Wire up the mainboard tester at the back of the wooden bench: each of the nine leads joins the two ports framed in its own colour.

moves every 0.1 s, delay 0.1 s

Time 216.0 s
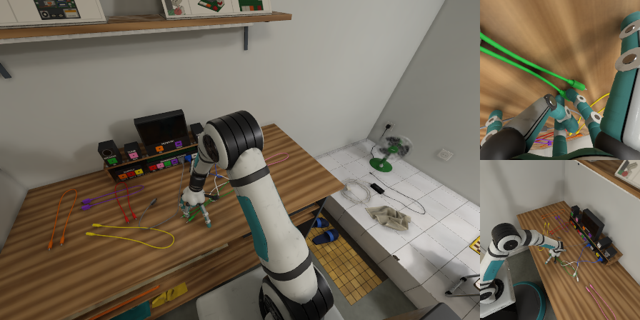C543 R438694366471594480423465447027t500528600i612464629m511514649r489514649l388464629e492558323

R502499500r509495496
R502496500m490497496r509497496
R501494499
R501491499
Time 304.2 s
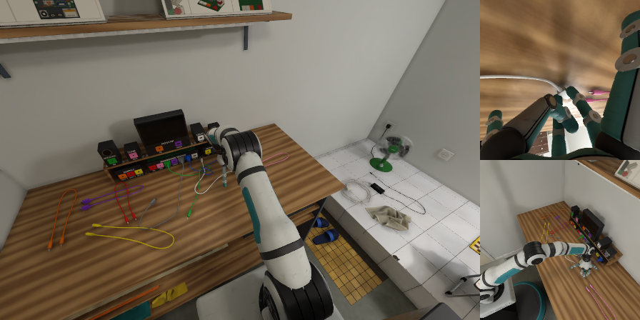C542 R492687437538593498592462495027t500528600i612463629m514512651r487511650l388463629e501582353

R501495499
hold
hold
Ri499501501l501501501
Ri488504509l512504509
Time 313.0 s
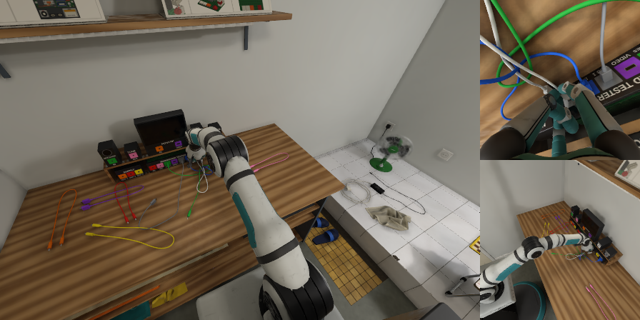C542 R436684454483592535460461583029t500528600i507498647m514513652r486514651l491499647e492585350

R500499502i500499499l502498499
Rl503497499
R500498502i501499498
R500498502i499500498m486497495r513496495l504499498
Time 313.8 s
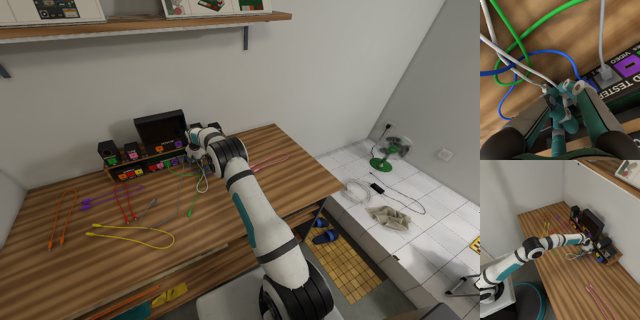C542 R436684455483592535460461583027t500528600i509496647m515512651r487511650l492496647e492586351

hold
hold
hold
hold
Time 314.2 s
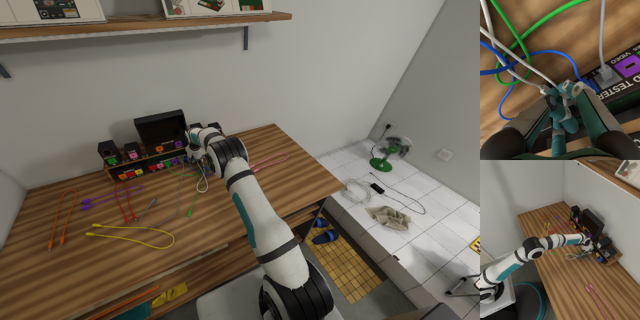C542 R436684455483592535460461583027t500528600i509496647m515512651r487511650l492496647e492586351

R501497501500500500500i498502499l500503499
Ri497503499l500504499
R501497502i495504499l501505498
R501497502500500500500i495505498l502506498
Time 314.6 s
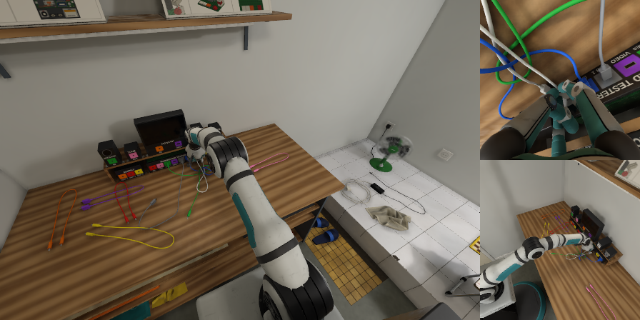C542 R436683455483592535460462583027t500528600i509496647m514512651r487512650l492496647e492586351

R501497502i494507497l503507497
R501498503i495508495l504508496
R500498503
R499498504
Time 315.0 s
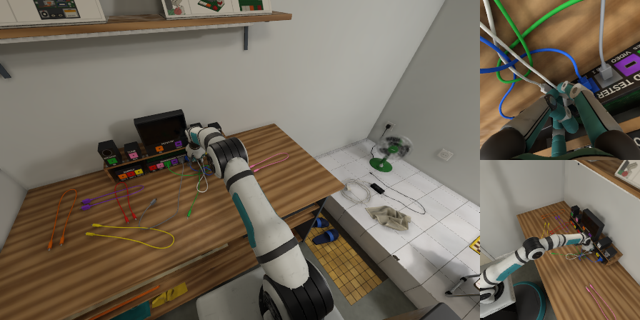C543 R432687449484593534460462584027t500528600i507496647m514511651r486512651l491497647e487590345

hold
Ri500502499l503501499
Ri500503499l504501499
R500498503i500505498l506502498
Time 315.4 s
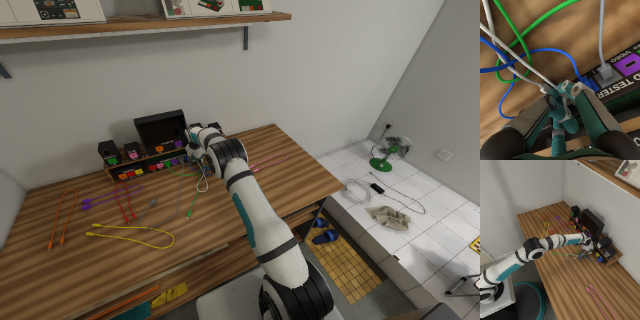C543 R432686450484593534460462584026t500528600i508495647m514511651r487511651l491496647e487591345

Ri499508498m487500497l507505498
Ri498511498l507507497
Ri497513497l507509495
R499498503
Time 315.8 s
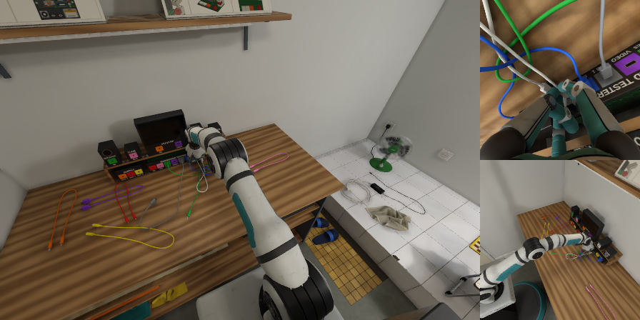C543 R432686450484593534460462584026t500528600i509496647m515511651r488511650l493496648e487591345

R498499505
R498499506i497503498l499503498
R497498507i496504497l498504497
R497498507i495507496l497506497
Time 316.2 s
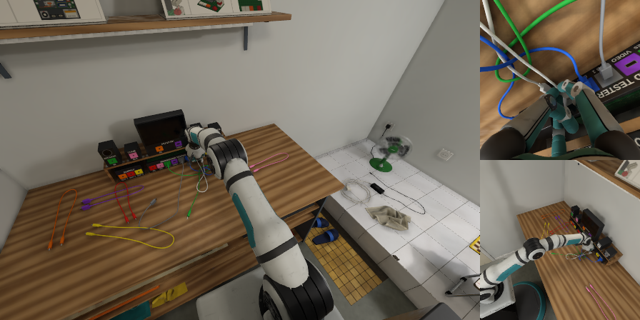C543 R431687450484593534460463584025t500528600i508494647m514510651r487510650l491495648e486592346

R497499506i496511496m488503498r514499496l501510496
R497499507i497516496m488502498r514499496l504513496
R497498507i498520495l508517495
R497498506
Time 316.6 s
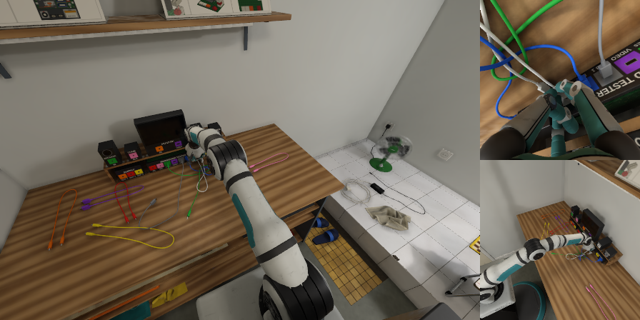C543 R431687452484593534460463584025t500528600i506494646m513508650r485510650l489495647e486593346

R498499505
Ri500504500l504502499
Ri499504499l505503498
Ri498505498l506504498
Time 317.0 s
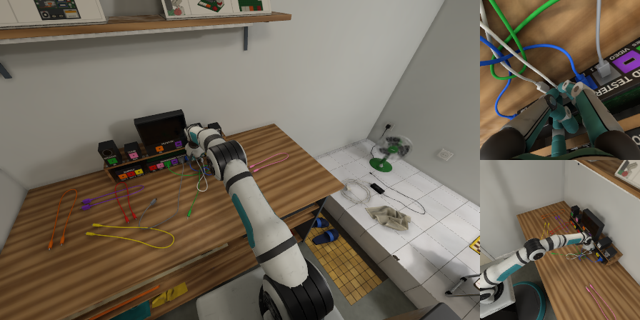C543 R431686452484593534460463584026t500528600i509495647m513511651r487511650l491495647e486594346

Ri497509497r513497496l506508496
Ri496512496r512496496l506512495
R500502501i495516494r512496496l506515493
R501502499
R502502498
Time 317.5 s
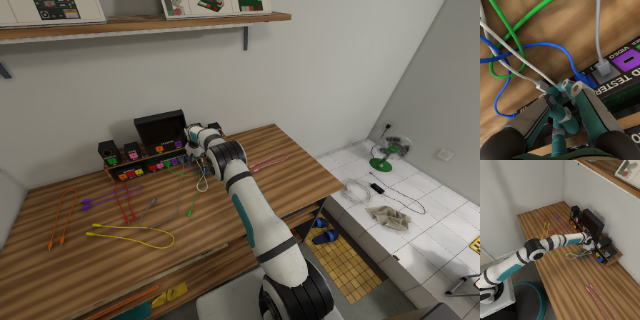C543 R431686452484593534460462584024t500528600i509494648m513510651r488510650l492494648e486593346

R502501497i498501499l500501499
R503501496i496500498m487496495r512493494l501500499
R503502495i494497498r512492494l501497499
R504502494i493497498m489495496l502497500
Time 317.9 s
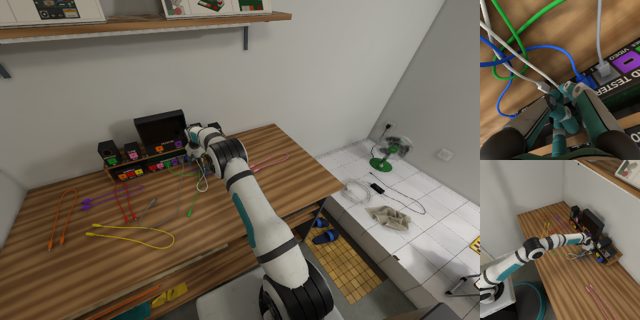C543 R431686450484592535461461583026t500528600i509499647m512513652r489512651l492498646e487590345

Ri493497498l502497500
Ri499500499l501500500
hold
Ri512499501m502502500r496506501l488498501
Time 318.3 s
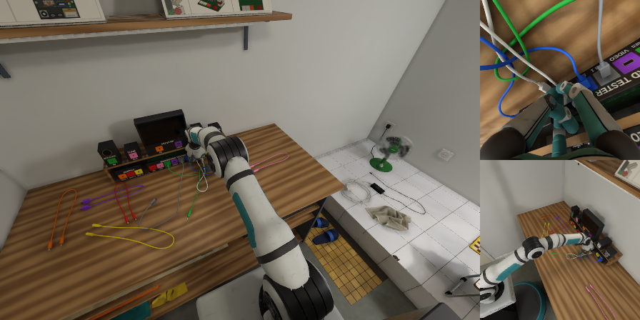C542 R436682456483592535460461583027t500528600i505495646m512515653r489512651l492495647e492585350

Rm507510500r494510500
Ri512498500r495511500
Ri509498500m507510499r495511499l494498499
R501499500m503505498r496507498l497499499
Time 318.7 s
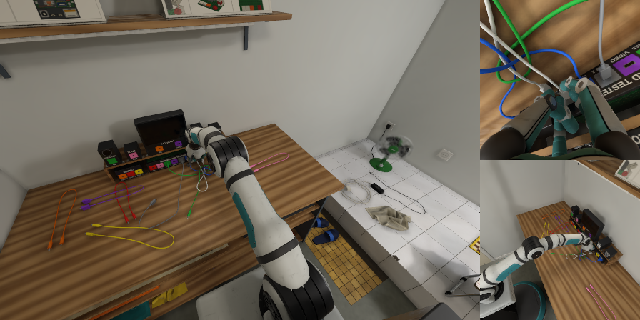C542 R436683455483592535460461583034t500528600i514495647m515520652r486517651l483494648e492585351

Rm500501497r499501497
Rm498497496
Rr501498498
Rm499498498
Rm499500499r500500499
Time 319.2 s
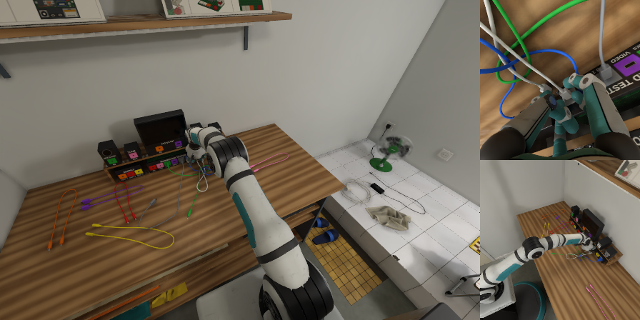C542 R436683455484592535460462583040t500528600i521493646m517523647r484523647l479493647e492586351

hold
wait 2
R502493497
R503486495
R503477493
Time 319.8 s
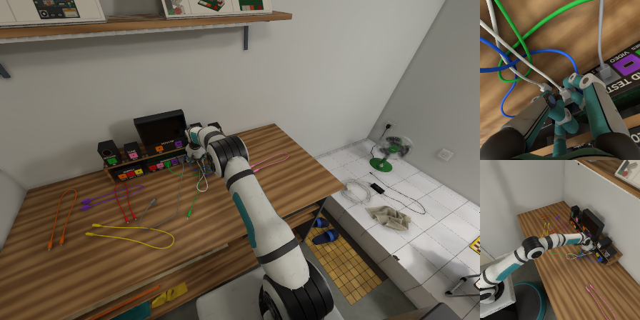C542 R437681455484592535460462583040t500528600i521493646m516523647r483523647l479493647e492585350

R503472490
R502463485
R500461481500499500500
R494470476499497500500
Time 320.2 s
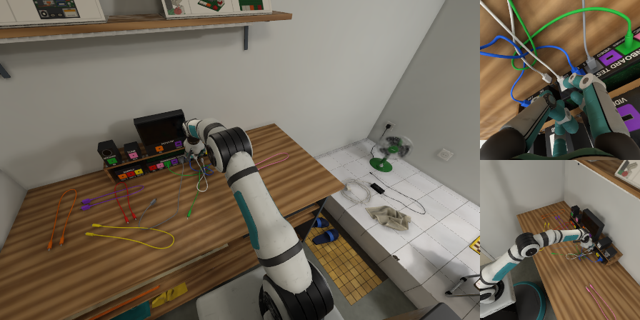C542 R437668450483592535460461583041t500528600i521493646m516523647r483523647l479493647e494575346

R487484471498494499500
R477493464497490498500t500500501
R468496458497488498500
R463498455497487498500
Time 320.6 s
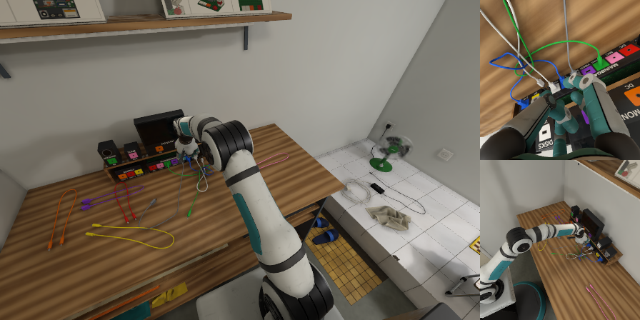C542 R429662436481593530450464579041t500528600i521493646m516523647r483523647l479493647e493566338

R462499456497487498500
R462501457498488499500t500500499
R462501457498488499500
R462502456498487499500
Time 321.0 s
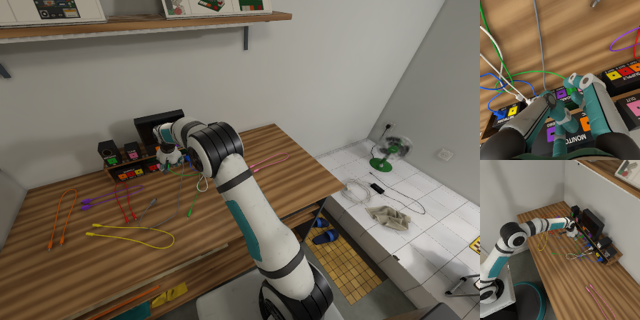C542 R412663417479595524435468569041t500528600i521493646m516523647r483523647l479493647e488563331

R461503457498487500500t500500501
R461504457499487500500
R461503457499487500500t500499500
R461503457499488500500t500500499
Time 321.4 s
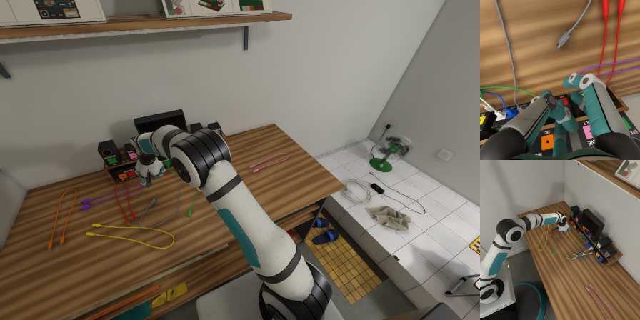C542 R395664398476596518423470556041t500528601i521493646m516523647r483523647l479493647e481563325

R461504458499488500500
R461505458500487501500
R461506458500487501500
R461505458500488502500t500500501
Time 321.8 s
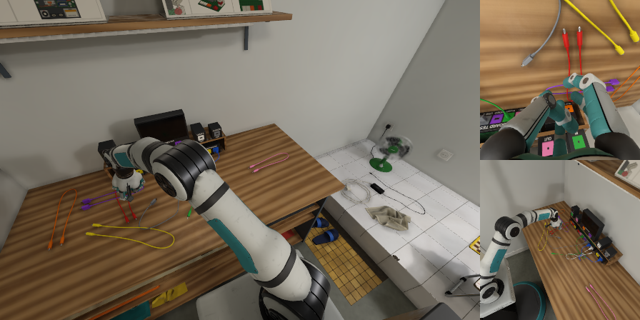C542 R377667380473596512414471541041t500528600i521493646m516523647r483523647l479493647e473567320

R461507458500488502500
R461507458500488502500
R461508458500488502500
R461510459501487503500t500500499
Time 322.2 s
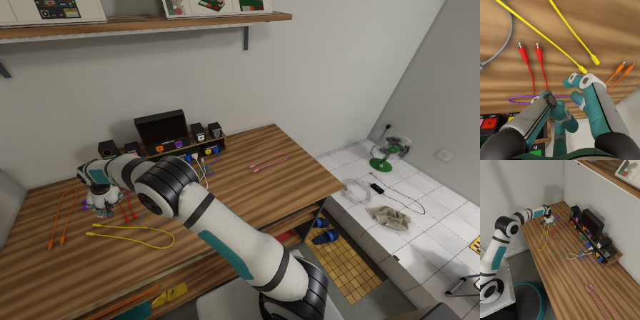C542 R362670364470595508409469527041t500528601i521493646m516523647r483523647l479493647e465573314

R463512461501488503500
R472512469500490502500
R483511480500493501500t500500501
R493507491500496501500
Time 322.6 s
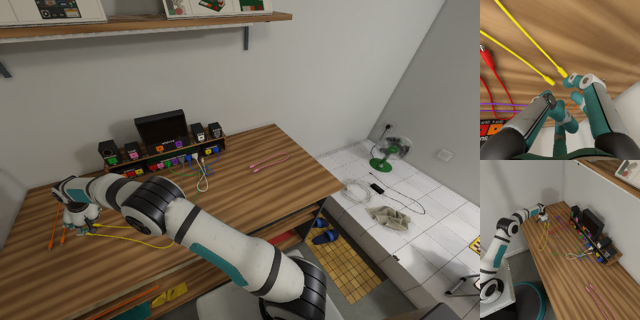C543 R341678342467594504406467511041t500529600i521493646m516523647r483523647l479493647e452586303

Rt500499500
hold
hold
Ri505498500m498497500r502497500l495499500
hold
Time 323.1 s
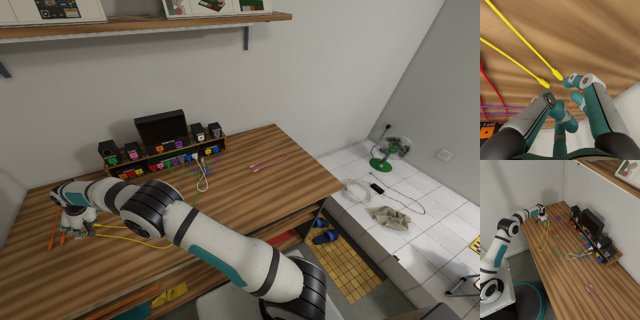C542 R344677346466594502406466507040t500528600i521493646m516523647r483523647l479493647e456585309

Ri511496504l489497504
Ri511497503l489496503
Rt500501500i511497503l489496503
Ri511497502l489496502
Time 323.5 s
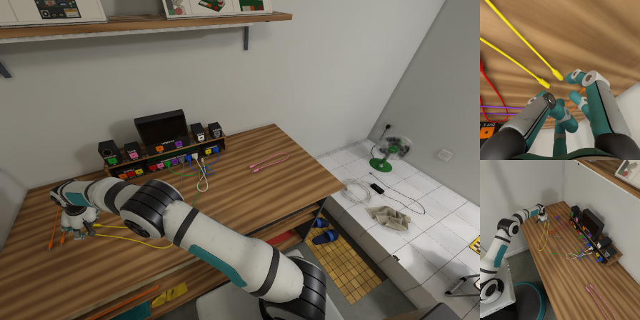C542 R344677346466594502406466507036t500527600i530490649m514520647r485520647l470490650e456585309

Ri511496502l489496502
Ri511496502l489496502
Ri511496501l489496501
Rt500500501i511496501l488496501
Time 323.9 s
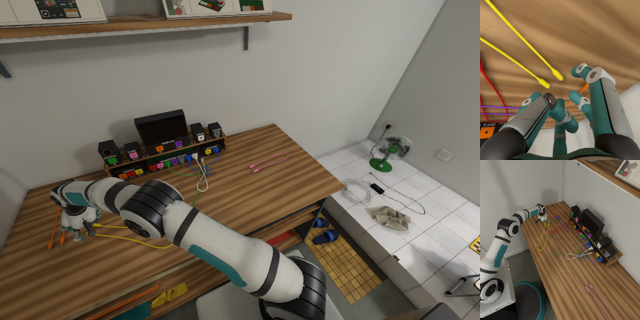C542 R344677346466594502406466507036t500528600i541487651m514520647r485520647l459486652e456585309

Ri511496500l488497500
Rt500499500i512496500l488497500
R501499499i527491496l473491496
R503505499500501500500i527491495l473491495
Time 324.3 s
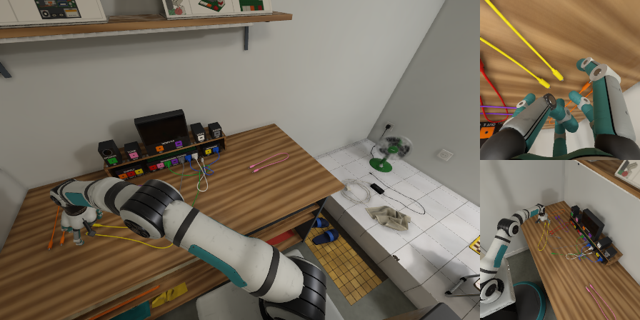C542 R344677346466594502406466507036t500528601i556482652m514520647r485520647l443482653e456585309

R504511499500502500500i527492493l473491493
R505515499500502500500i526492489l474492489
R505515499500502501500i525492487l478493488
R505514499500502501500i521493487l483494489
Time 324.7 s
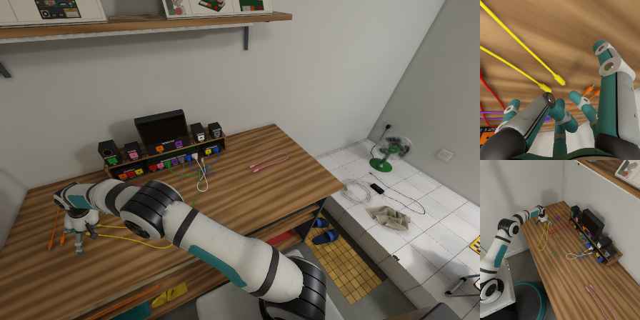C543 R340685340466594503406466510035t500528600i587472646m514520647r485520647l412471646e450589302

R505513499500502500500t500501500i516495488l486495489
R504508499l489496491
R502502499
Rl496499496
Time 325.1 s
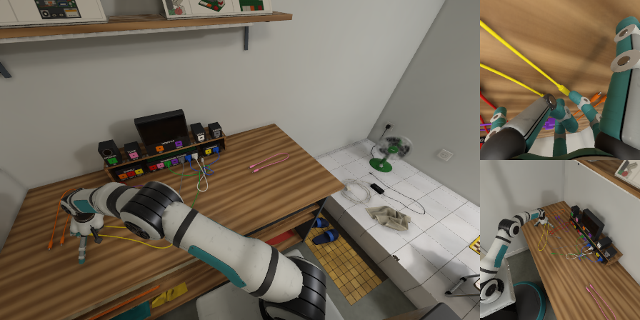C542 R346687345466594504407466512036t500528600i608465633m514520647r485520647l394465634e455587309

hold
hold
R502504499501501501500
R502508499
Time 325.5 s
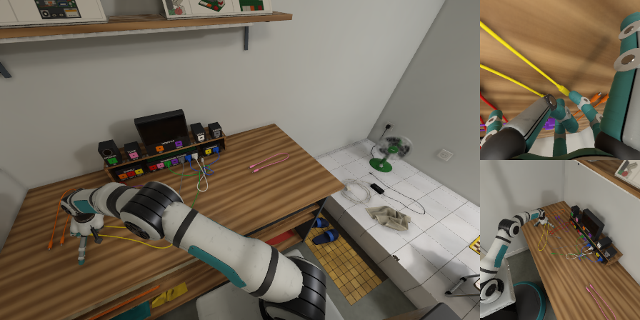C543 R341691340466594504407466512036t500528600i612464630m514520647r485520647l389464629e450590303

R502508499
R501505500
R501502500
R501500499
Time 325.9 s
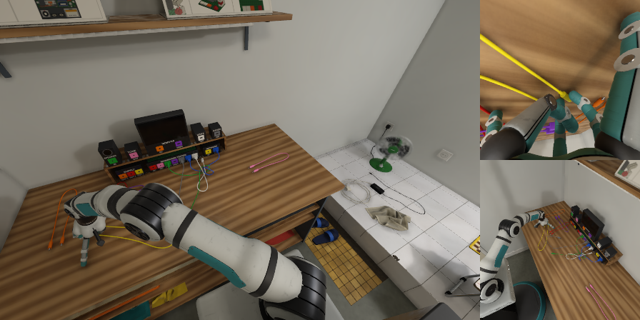C542 R347691345466594505407465512036t500528600i612464630m514520647r485520647l389464629e454588309

R501499499
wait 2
Rm497496501r503496501
hold
Rm497496500r503496500
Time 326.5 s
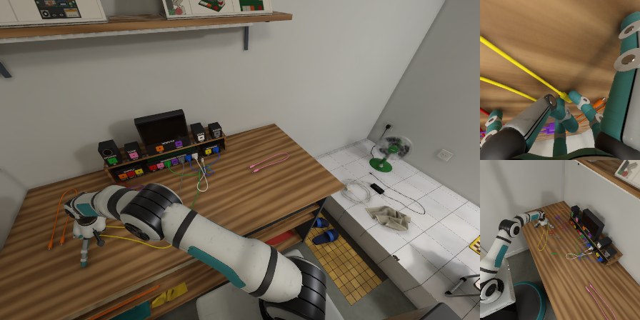C542 R347692345466594505407465512034t500528600i612464629m513519648r486519647l389464629e454588309

Rm498496500r503496500
Rm498496500r503496500
Rm498496500r503496500
Rr504496500
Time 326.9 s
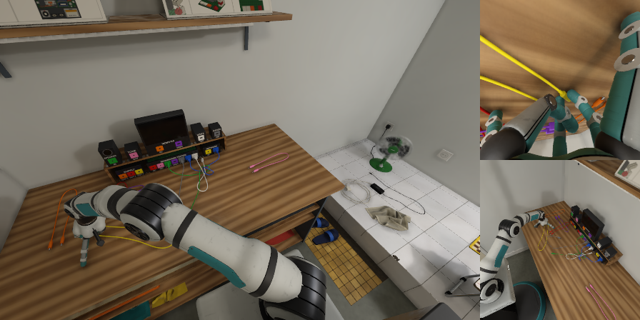C543 R341694339465594505407465513030t500528600i612464629m513517649r488515649l389464629e449591303

Rr505495498
Rm498497499r507493496
Rm498497499r508492495
hold
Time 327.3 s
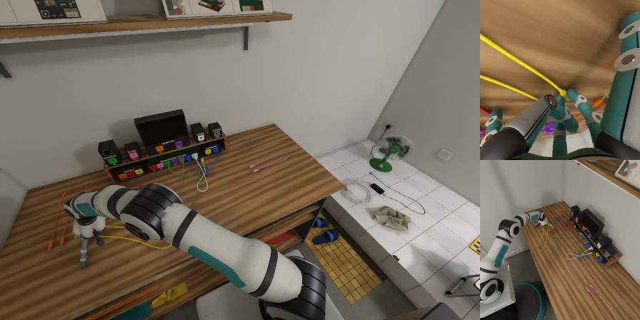C543 R341694340465594505407465513027t500528600i612464629m513515649r490513649l389464629e449591303

Rr507496496
Rr506499497
Rr504503498
Rr504505498
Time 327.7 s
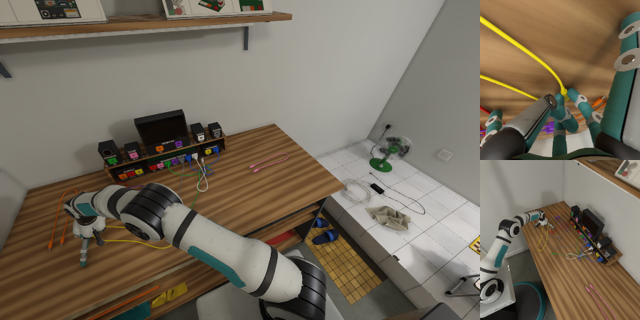C543 R341694340465594505407465513024t500528600i612464629m514515650r492509646l389464629e449591303

R502499499r504506499
Rr505506500
hold
Rr505500501
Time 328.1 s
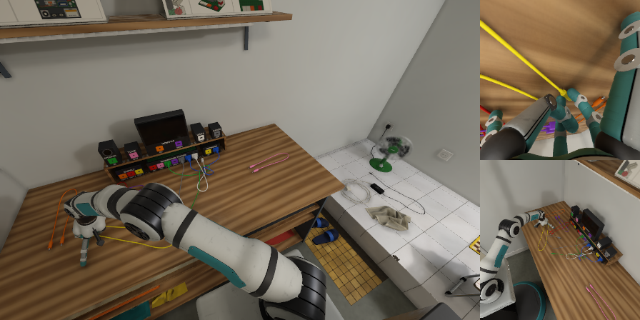C543 R341694339465594505407465513028t500528600i612464629m514515650r492515646l389464629e449591303

Rr505496500
R501498500r504492500
R501497500r503489498
R502497499m497498499r503487495
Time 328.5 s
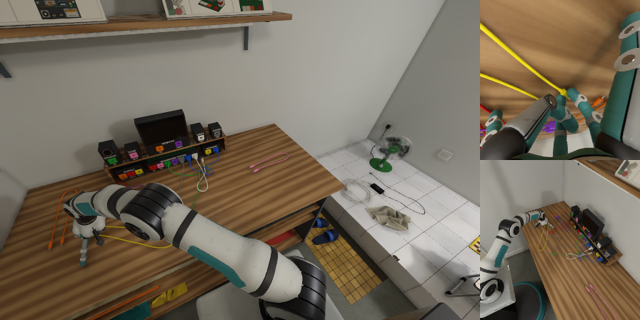C543 R341694340465594505407465513027t500528600i612464629m514514650r492514649l389464629e449591303

R502496499
R501493499
R501490500m498498500r498513501
R501488500r499514501
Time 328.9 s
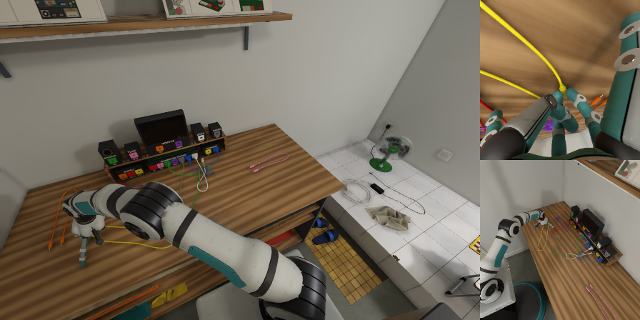C542 R347689345466594505407465512019t500528600i612464629m512513649r494502644l389464629e455587309

R501486500r497511503
R501487499r498502502
Rr499498501
hold
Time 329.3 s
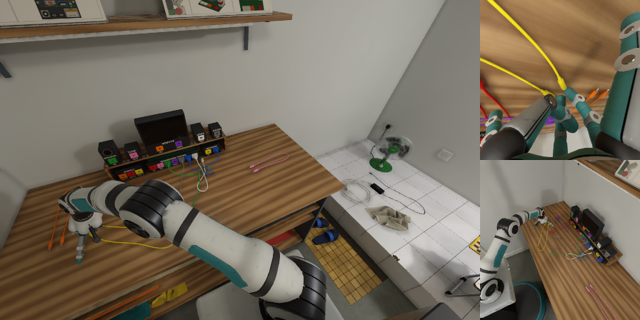C543 R342687339465594505407465513024t500528600i612464629m511511649r492514647l389464629e451587302

Rm501502500r499500500
R501498500m505511500r494507500
hold
Rm503508499
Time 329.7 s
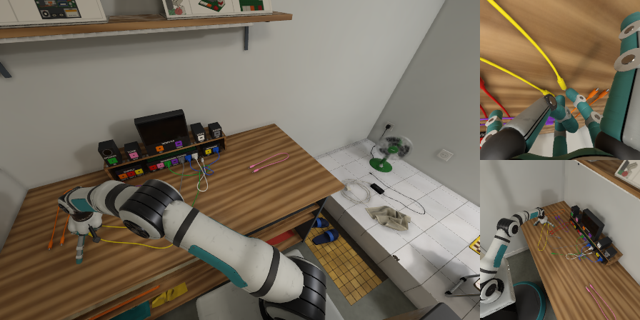C542 R347684345465594505407465512029t500528600i612464629m513516649r489515647l389464629e456584309

Rm500502498
hold
hold
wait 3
R503503497500506500500
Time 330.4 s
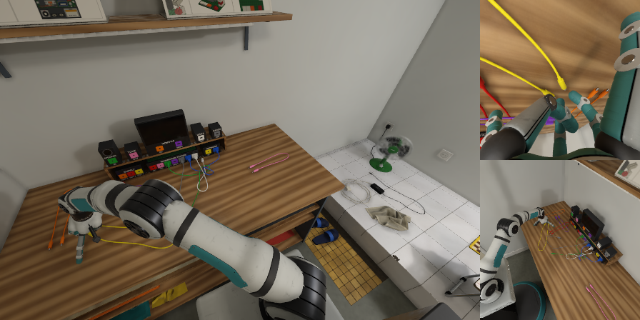C543 R342687339466594505407465513035t500528600i612464629m514520647r486519647l389464629e451587302

R504508494500513500500
R504511493500515500500
R504511495500514500500
R503509497500509500500
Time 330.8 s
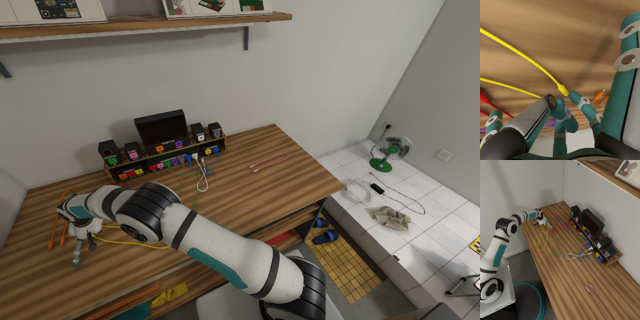C543 R342691338467594510410465526035t500528600i612464629m514520647r486519647l389464629e450587300

R502506498
R502504499
hold
R501500500
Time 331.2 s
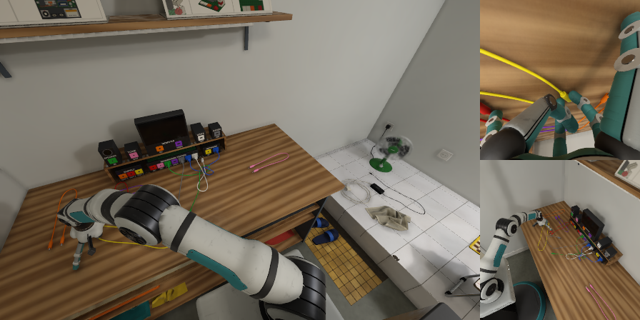C543 R343694337468594512412466534035t500528600i612464629m514520647r486519647l389464629e449588299

hold
hold
hold
hold
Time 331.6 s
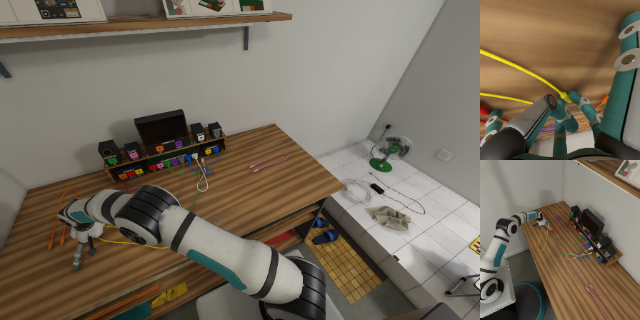C543 R343695337468594512412466533035t500528600i612464629m514520647r486519647l389464629e449589299

Rm497496500r503496500
hold
Rm497496500r503496500
Rm497496500r503496500
Rm497496500r503496500
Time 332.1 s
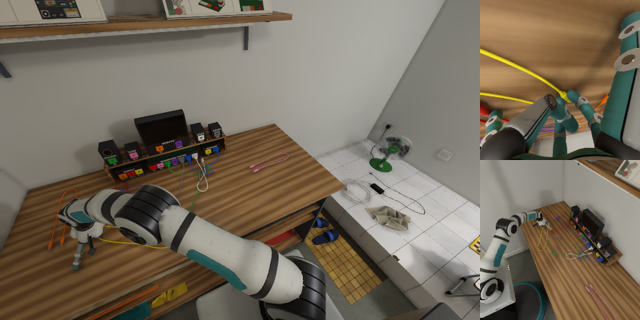C543 R343695337468594512412466533031t500528600i612464629m512517647r488517647l389464629e449589299

Rm497496500
Rm497496500r504497500
Rm496496499r506497499
Rm494495498r507496498
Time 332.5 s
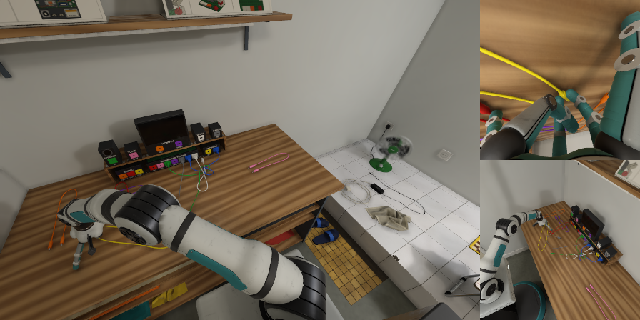C543 R343694337468594512412465533027t500528600i612464629m511514648r488514648l389464629e449589299

Rm491494495r510494495
hold
hold
Rm495501498r503501499
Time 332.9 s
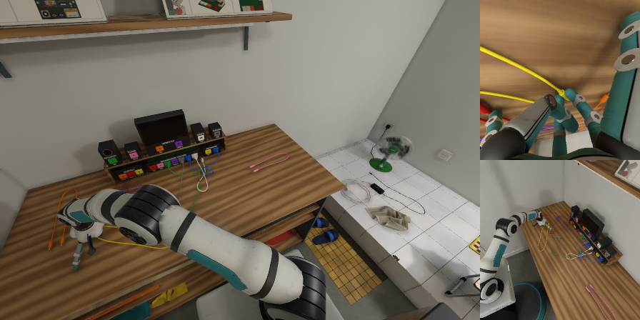C543 R343694337468594512412465533024t500528600i612464629m511511648r490511648l389464629e449589299

Rm493503498r504503499
R502499499r505505499
R502497499m491501497r507504498
R501495500m490499497r509501497
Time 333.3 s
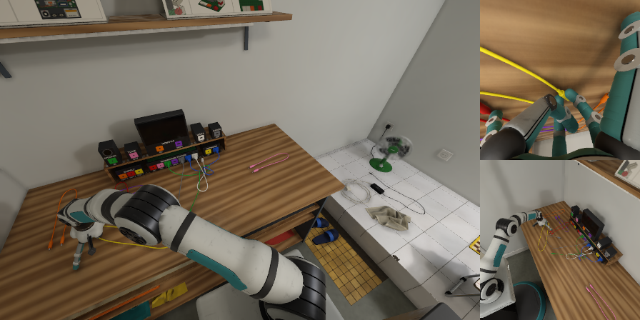C543 R343694337468594512412465533025t500528600i612464629m511512647r489512648l389464629e449588299

R501493500m489497496r511497496
R501490500
R502488499
R502486499
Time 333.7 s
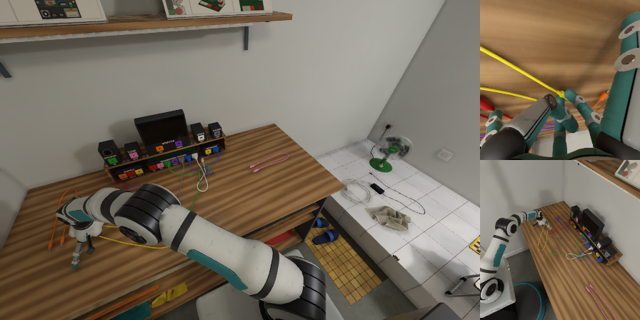C543 R343693337468594512412466533026t500528600i612464629m510513647r489515648l389464629e450587299

R501486499
R501489500
hold
Rm498498499r504495498
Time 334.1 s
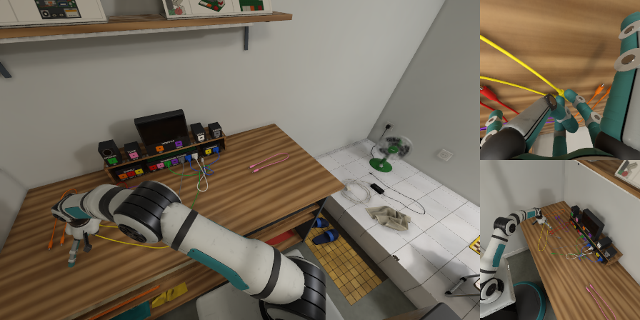C543 R343687337468594512412465533025t500528600i612464629m509513647r489514648l389464629e451585299

Rm497497499r505494497
Rm496496498r506494497
Rm493497497r508494496
Rm492498497r509496496
